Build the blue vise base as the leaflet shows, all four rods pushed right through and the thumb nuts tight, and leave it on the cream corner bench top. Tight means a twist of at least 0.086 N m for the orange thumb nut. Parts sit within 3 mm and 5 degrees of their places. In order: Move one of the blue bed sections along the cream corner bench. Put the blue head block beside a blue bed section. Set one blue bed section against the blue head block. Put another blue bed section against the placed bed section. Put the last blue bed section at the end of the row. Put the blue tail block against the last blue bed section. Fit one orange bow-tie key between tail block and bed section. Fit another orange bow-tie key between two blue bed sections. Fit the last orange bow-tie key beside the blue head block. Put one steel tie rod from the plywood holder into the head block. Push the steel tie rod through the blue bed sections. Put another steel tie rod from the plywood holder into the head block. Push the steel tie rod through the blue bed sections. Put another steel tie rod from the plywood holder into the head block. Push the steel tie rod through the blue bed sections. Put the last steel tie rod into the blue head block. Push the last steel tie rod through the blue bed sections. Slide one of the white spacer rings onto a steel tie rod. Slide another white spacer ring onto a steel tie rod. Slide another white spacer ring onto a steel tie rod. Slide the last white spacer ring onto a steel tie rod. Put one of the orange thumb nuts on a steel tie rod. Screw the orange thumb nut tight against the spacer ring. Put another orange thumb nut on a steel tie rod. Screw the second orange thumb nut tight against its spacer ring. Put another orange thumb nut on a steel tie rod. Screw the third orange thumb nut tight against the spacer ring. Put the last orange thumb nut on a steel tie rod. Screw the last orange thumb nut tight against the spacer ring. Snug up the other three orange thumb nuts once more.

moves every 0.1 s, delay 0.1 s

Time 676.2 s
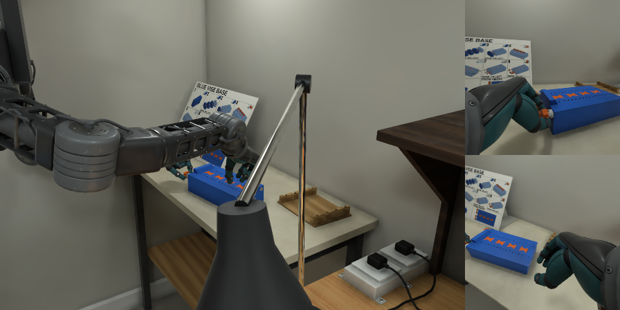C520 R501615513475592530577500563021t515529624i524564625m506564625r490540566e440562411 L461637574566570473433540438008t515470624i516439625m507456570r490459561e327623597

L498502497510500490500t501500500i501500500m500500502r500500502
Lt501502500i500498500
Lt501505500i500497500
L501499501494500505500t500503500
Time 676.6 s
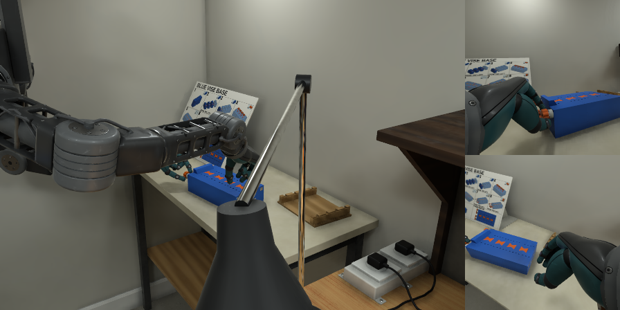C520 R501615514475592530577500563021t515529624i524564625m506564625r490540566e440562411 L461637573575563483439557444012t515473625i516437625m507456571r490459563e320626582

L502499502485500515500e518493544
L504498505479500523500i500498500m500500501r500500501
L504499505475500528500t500499500m500500502r500500502
L503500502474501529500r500500503
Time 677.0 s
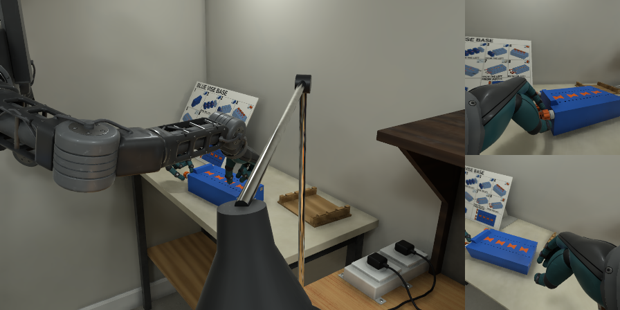C520 R501615514475592530577500563021t515529624i524564625m506564625r490540566e440562411 L462638574555575463429520433015t515475625i516434625m507456572r490459564e330622599

L503500501474501528500m499500502r500500502
L502500502478501523500i499499500e531492514
L501499501488501513500
hold
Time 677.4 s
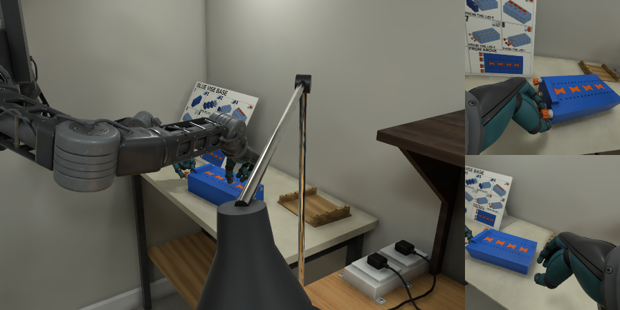C520 R501615514475592530577500563021t515529624i524564625m506564625r490540566e440562411 L462638574531574441428478434014t515474625i515433625m506457574r490459566e341620605

L499500499500500501500
hold
L501500500
hold
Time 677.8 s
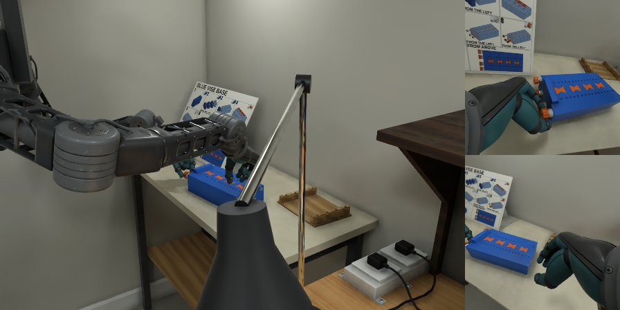C520 R501615513475592530577500563021t515529624i524564625m506564625r490540566e440562411 L461638574530575440428476435014t515474625i515433625m506456574r490459566e342619606

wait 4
Lt499494500i500504500
L500500500500499500500
Lt500494500i500505500
Lt500500499i500505500
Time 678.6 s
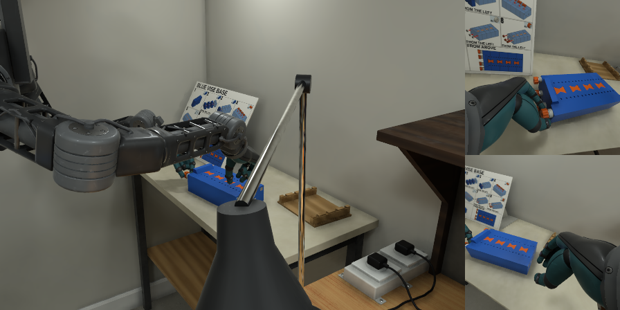C520 R501615513475592530577500563021t515529624i524564625m506564625r490540566e440562411 L462638574530575441428476434010t515471625i515435625m506457574r490459566e342619606

L500500500500500499500t500497499i500501500
Lt501489497i501508497m500500499r500500499
Lt502481495i503514495m500500497r500500497
Lt502478493i503519493
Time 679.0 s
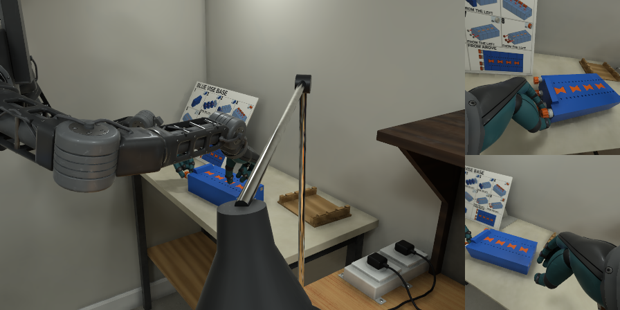C520 R501615513475592530577500563021t515529624i524564625m506564625r490540566e440562411 L462638573531574441429477434008t515469624i515437625m506456574r490459565e342619605

L500499500501500499500m500500497r500500497
L500499500505500495500t502480493m500500497r500500497
L499500499510500490500m500500497
L498500499512500487500m500500497r500500497
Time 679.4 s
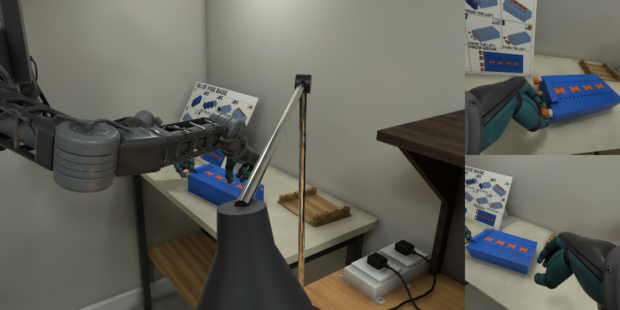C520 R501615513475592530577500563021t515529624i524564625m506564625r490540566e440562411 L462638574535576444428484433006t514468624i515438625m506456569r490459561e339620605

L498500498513500486500
L498500498513500486500m500500497r500499497
L498500498512500487500
L498500498512500487500m500500497
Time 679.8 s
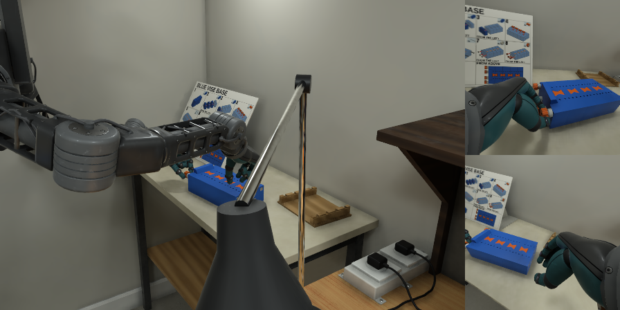C520 R501615513475592530577500563021t515529624i524564625m506564625r490540566e440562411 L461638573548576457427508432006t515468624i515438625m506456567r490459558e333621602

L498500499512500486500r500499499
L498500499512500486500e484504484
L499500499512500486500m500499499r500499499
L499500499512500486500
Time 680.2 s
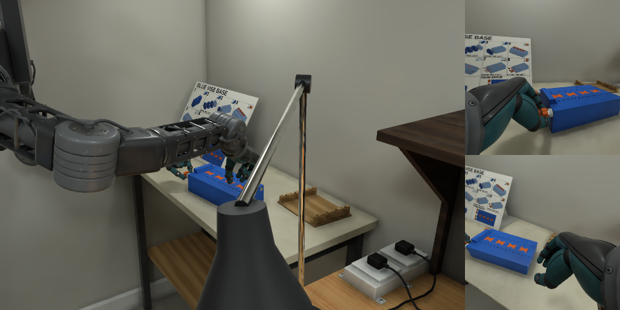C520 R501615513475592530577500563021t515529624i524564625m506564625r490540566e440562411 L461638573563572470431534436006t515468624i515438625m506456564r490458556e326623596

L498500498512500487500
L499500498508500492500
hold
hold
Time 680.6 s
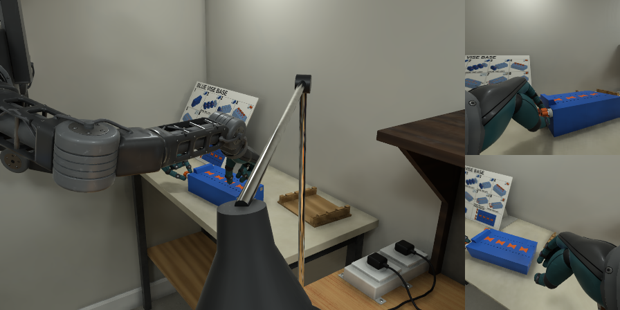C520 R501615513475592530577500563021t515529624i524564625m506564625r490540566e440562411 L461638573574564481438554443007t514468624i515438625m506455563r490457556e321625585

hold
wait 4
L501498500
hold
hold
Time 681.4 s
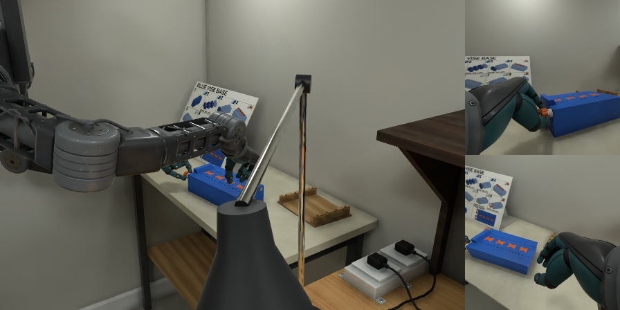C520 R501615513475592530577500563021t515529624i524564625m506564625r490540566e440562411 L461638573574564481439555443007t514468624i515438625m506455563r490457556e321625585

Lt502485495i502514495
Lt501495499i501505499
L500499500t500501500i500499500
L500499501498500501500t500502500i500496500e502498509
L502498502490499510500t501503500i500495500e513494534
L503499504482499520500
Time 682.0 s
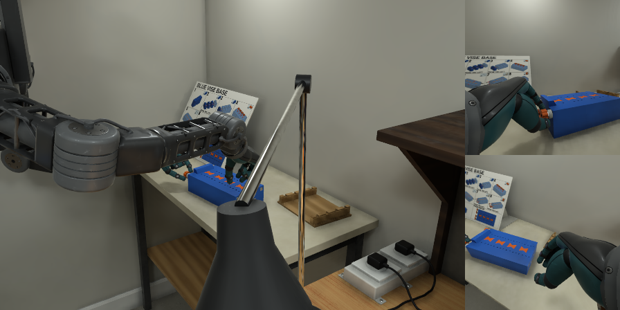C520 R501615513475592530577500563021t515529624i524564625m506564625r490540566e440562411 L461637573573565479438552441011t514471625i515435625m506455563r490457556e321625586

L504500505478500525500i500499500
L503500503476501527500i500501500
L503500502475501528500e535488527
L503500503475501527500t500494499i499502500m500501509r500502507
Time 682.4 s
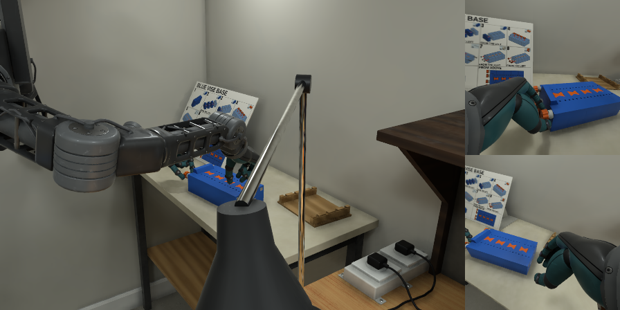C520 R501615513475592530577500563021t515529624i524564625m506564625r490540566e440562411 L462638574543576452427498432014t515473625i515434625m506455563r490457556e337620605

L502500502483501518500t500493499i500504500m500501511r500503510
L500500499493501508500t500499499
Lt501500500i501504500r500500504
L500500500500500500500t501495499i501505499
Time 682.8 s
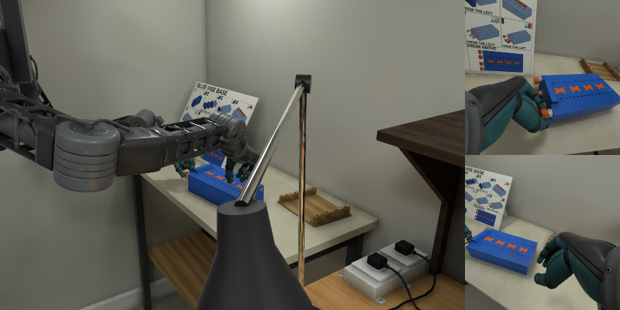C520 R501615513475592530577500563021t515529624i524564625m506564625r490540566e440562411 L462638574530574440429476434010t515470624i515436626m506456573r490460565e343618608

Lt501487497i501512496m500500498r500499498
Lt502480493i503518493m500500497r500500497
Lt502480493m500500497r500500497
Li503517494m500500497r500500497
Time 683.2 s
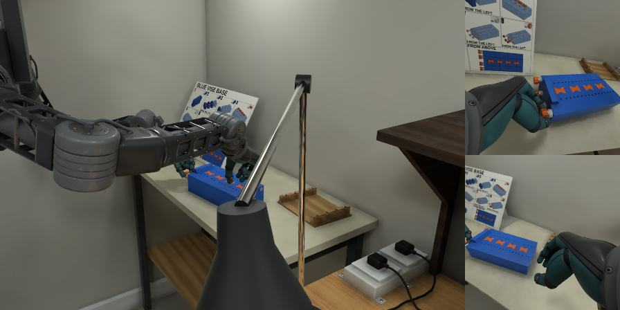C520 R501615513475592530577500563021t515529624i524564625m506564625r490540566e440562411 L462638574530574440428476434006t515468624i516438625m506456571r490460563e343618608

Lt502481494m500500497r500500497
Lm500500497r500500497
L500499500501500499500m500500497r500500497
L499499499505500495500
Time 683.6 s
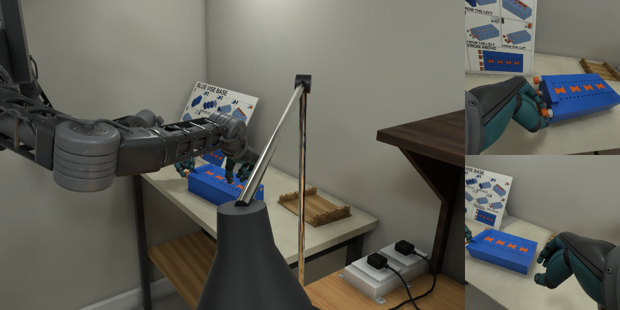C520 R501615513475592530577500563021t515529624i524564625m506564625r490540566e440562411 L462638574530574441429477434006t515468624i516438625m507456568r490459560e343618608

L499500499509500490500m500500497r500499498
L498500498512500487500
L498500498513500486500m500500497r500499498
L498500498512500486500
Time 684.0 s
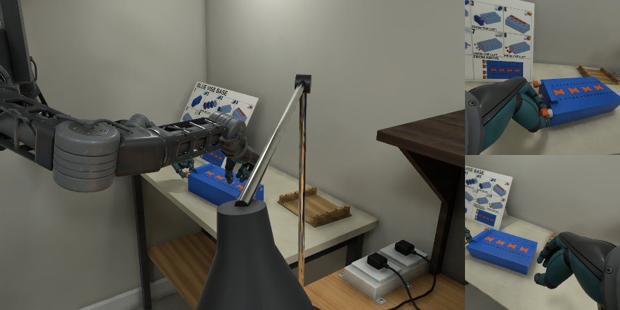C520 R501615513475592530577500563021t515529624i524564625m506564625r490540566e440562411 L461637573542577451427497432006t515468624i516438625m507456564r490458557e338619606

L498500498512500486500
L498500498512500487500m500499499r500499499e484504490
L498500498512500487500
L499500499512500486500
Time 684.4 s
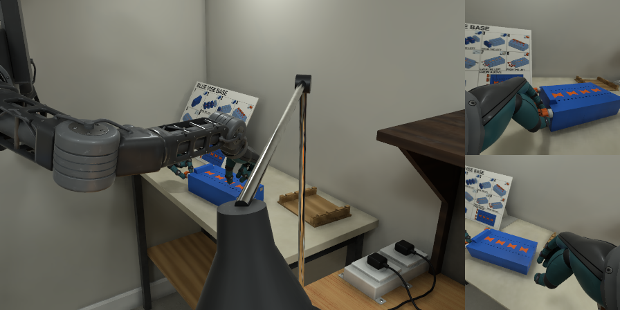C520 R501615513475592530577500563021t515529624i524564625m506564625r490540566e440562411 L461637573557575465429523434007t515468624i516438625m507455562r490457556e331621602

L499500499513500486500
L499500498513500486500
L499501499512500487500e485506472
L499500499507500491500
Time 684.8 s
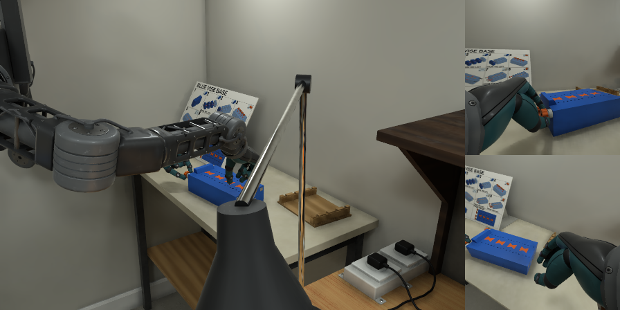C520 R501615513475592530577500563021t515529624i524564625m506564625r490540566e440562411 L461637573573566479437551442007t515468624i516438625m507455562r490457555e322624591

hold
hold
hold
L500499500501499500500t501489497i501510497
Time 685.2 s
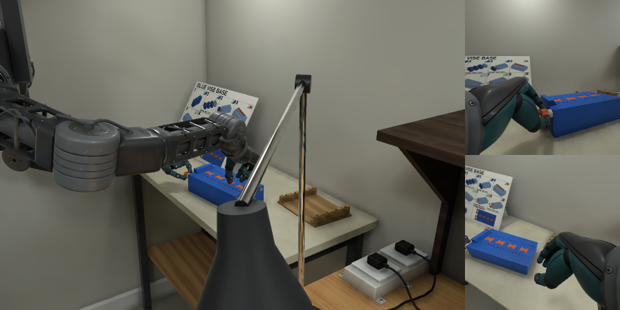C520 R501615513475592530577500563021t515529624i524564625m506564625r490540566e440562411 L461637573575564481439554443007t515468624i516438625m507455562r490457555e321625588

Lt500499500i500501500
L500500500500500500500t500502500i500498500
L501500501498500502500t500503500i500496500e503498510
L502499502491500509500e513493532
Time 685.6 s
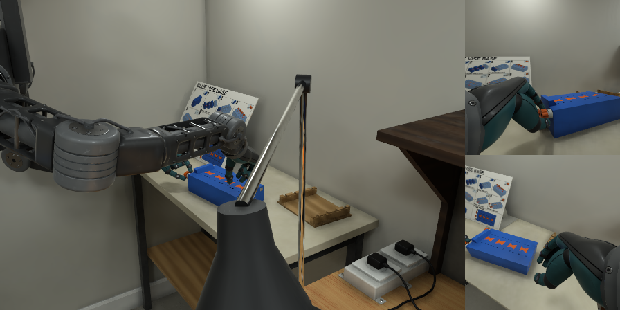C520 R501615513475592530577500563021t515529624i524564625m506564625r490540566e440562411 L461637573575564481439554442010t514471624i516436625m507455562r490457555e321625588

L503498503483500518500i500499500
L503499505478500524500t501502500m500501503r500501503
L503500503476501527500i500499500m500501505r500502505
L503500502475501528500i500499500
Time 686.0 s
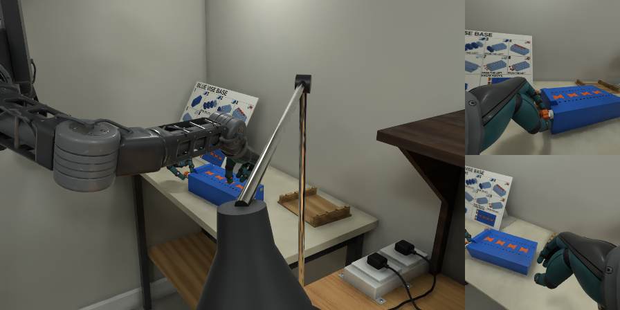C520 R501615514475592530577500563021t515529624i524564625m506564625r490540566e440562411 L462637574556574464429520433014t515473624i516434625m507456564r490458557e329621602

L503500503475501528500t500497500i499501500m500501508r500501508
L502499502482501520500t500494500i500503500m499500508e525492512
Li500504500
Lt500495500i500504500r500500501
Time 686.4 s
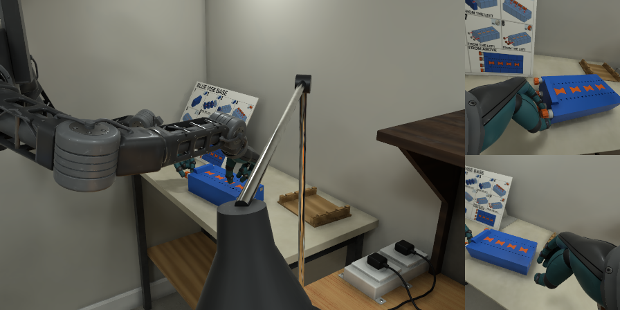C520 R501615514475592530577500563021t515529624i524564625m506564625r490540566e440562411 L462637574530575441428477434009t515470625i515436625m506456574r490460566e343617610

Lt500500499i500504500
Lt501495498i501505498m500500499
Lt501487496i502512496m500500497r500500497
Lt502479493i503518493
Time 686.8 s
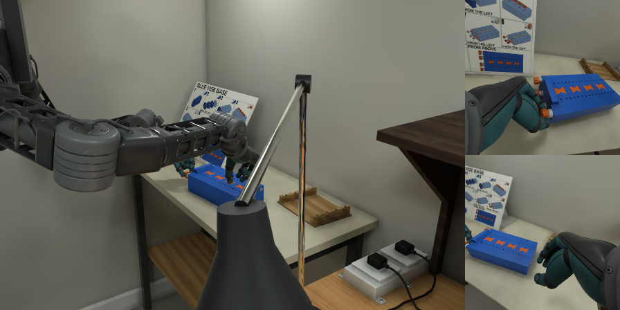C520 R501615513475592530577500563021t515529624i524564625m506564625r490540566e440562411 L462637574530575441428477434008t515469624i516437625m506456574r490460566e343617610

Lm500500497r500500497
L500500500500500499500m500500497r500500497
L499501499504500495500m500500497
L498502497509500490500m500500497r500500497
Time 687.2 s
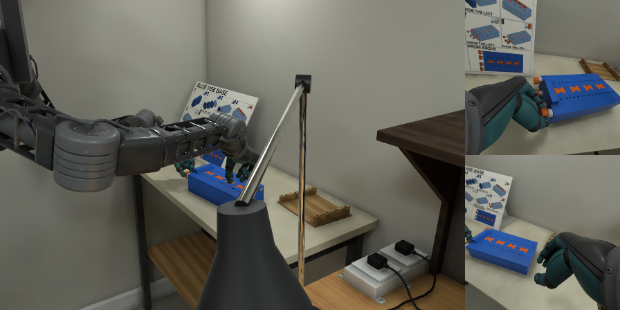C520 R501615513475592530577500563021t515529624i524564625m506564625r490540566e440562411 L462637574531575441428478434006t515467624i516438625m506456570r490459561e343617610

L498502496511500487500
L498501497512500487500t501482494m500500497r500499497
L498501497512500487500
L498502497512500486500m500500497r500499498
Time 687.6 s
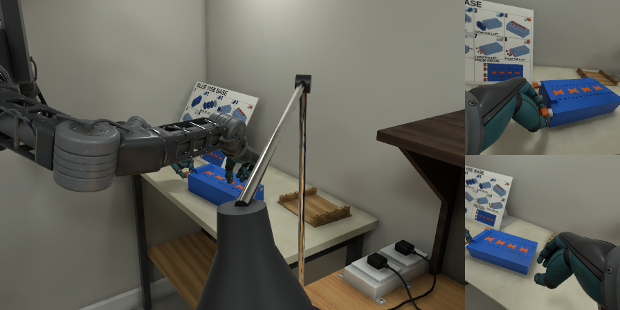C520 R501615513475592530577500563021t515529624i524564625m506564625r490540566e440562411 L461638573547576455427506432006t515467624i516437625m506456566r490459558e335619607

L498502497512500486500e483505488
L498502497513500487500m500499498r500499499
L498502497513500487500
L498502497512500486500
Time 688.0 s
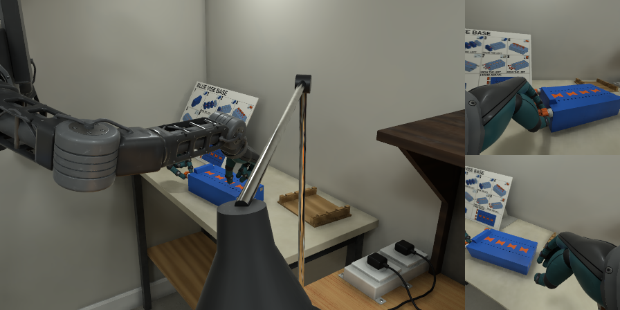C520 R501615513475592530577500563021t515529624i524564625m506564625r490540566e440562411 L461638573560573468430529435006t515467624i516437625m506455564r490458556e330621603

L499502497512500486500e484508475
L499502497512500486500
L499501498509500490500
hold
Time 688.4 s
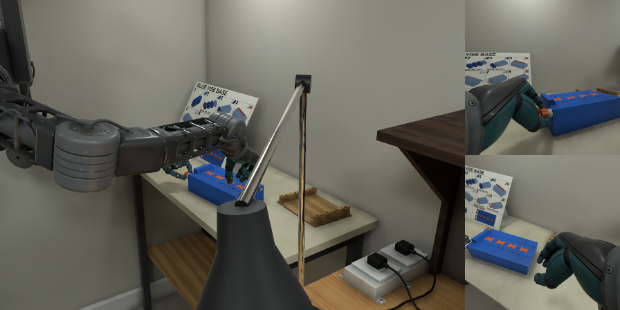C520 R501615514475592530577500563021t515529624i524564625m506564625r490540566e440562411 L461638573574565480438553442006t515467624i516437625m506455563r490457556e323624593

hold
Lt501484495i502517494
Lt500493498i501508498
Lt500501500i500499500
Lt500502500i500497500
Lt500503500i500497500
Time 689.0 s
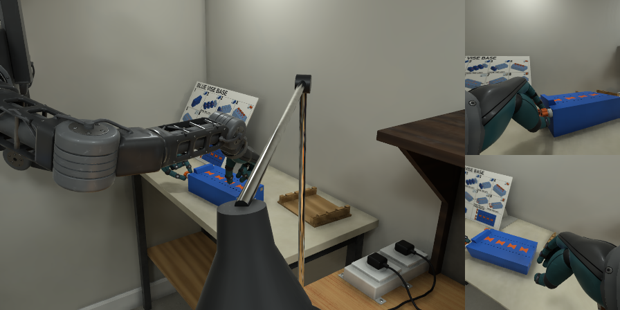C520 R501615513475592530577500563021t515529624i524564625m506564625r490540566e440562411 L461638573575564481439555443008t515468624i515436625m506455563r490457556e322624590

Lt500502500
Li501500500
Lt500502500i500500501m500500503r500501504
Lt500503500i500499500m500502507r500501505
Lm500502508r500501505
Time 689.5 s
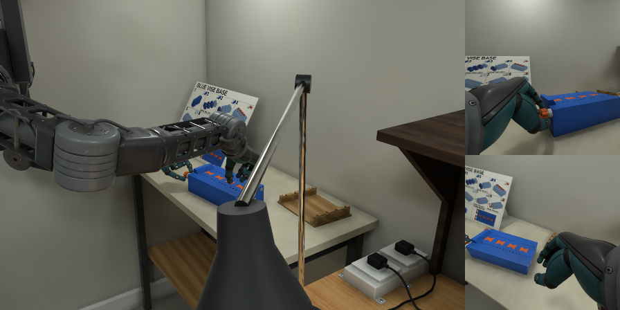C520 R501615513475592530577500563021t515529624i524564625m506564625r490540566e440562411 L461638573575564481439555443012t515471624i516434625m506455564r490458557e322624590

Lm500500504r500501505
Lm500499503r500501504
Lm500500502r500501503
Lm500500502
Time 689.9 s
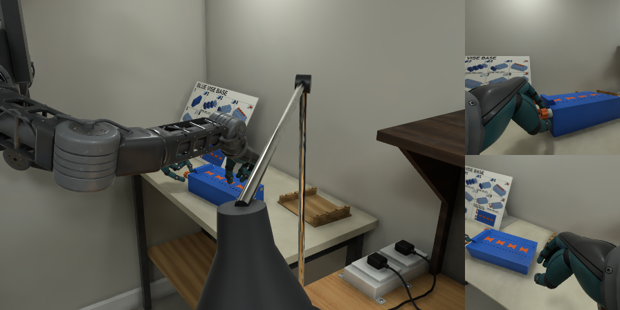C520 R501615513475592530577500563021t515529624i524564625m506564625r490540566e440562411 L461638573575564481439555443014t515474624i516432625m506456572r490460565e322624590

L499501500m500500502
Li499500500
hold
hold
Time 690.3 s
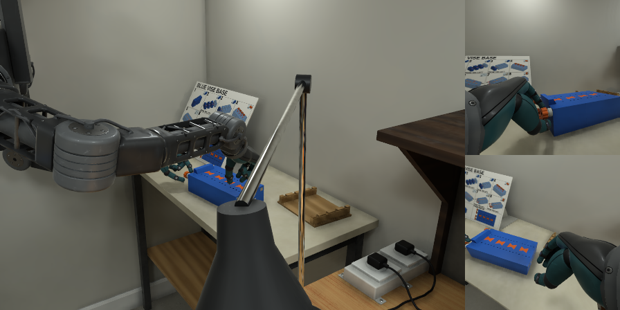C520 R501615513475592530577500563021t515529624i524564625m506564625r490540566e440562411 L461638573575564481439555443014t515474624i515432625m506456574r490460565e321624590

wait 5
L502498502492500509500e513493529
L504498503485500518500
L505497506480500524500e531485546
L504499503476501527500e533485538
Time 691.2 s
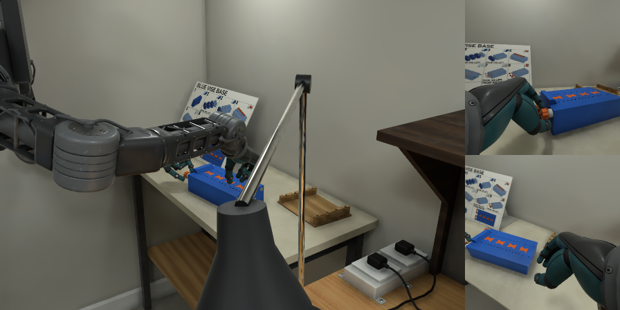C520 R501615514475592530577500563021t515529624i524564625m506564625r490540566e440562411 L462638574564572471431535436015t515474624i515432625m506456574r490460566e326622599

L503500502475501528500e534486529
L503500503475501527500
L502499502481501521500
L501499500490501511500
